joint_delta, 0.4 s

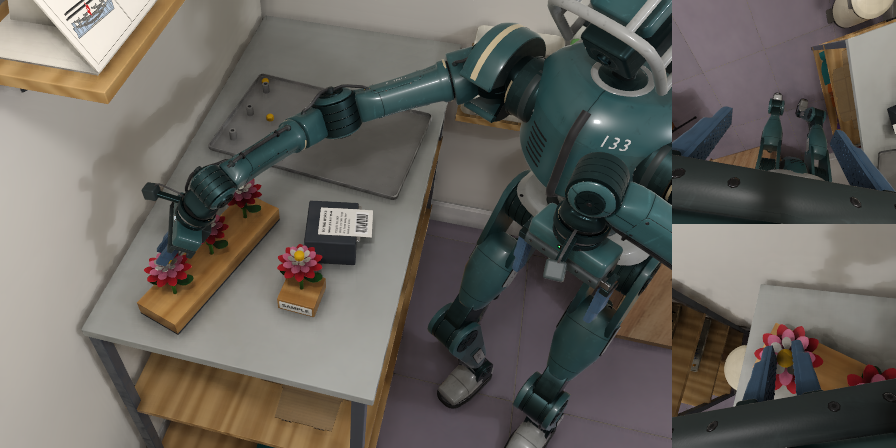R joints 71 37 -57 48 41 -70 -135, 689 -466 167, 45 -34 -83, -60 -80 1, 19. L joints 112 38 -77 104 -66 110 -108, 390 147 400, 0 0 -100, 0 -100 0, 110. Torso joints 422. Base. Camera 997 346 1197, -44 -47 -76, -73 68 0

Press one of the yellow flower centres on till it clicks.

R498494499486498511497481 B500500500
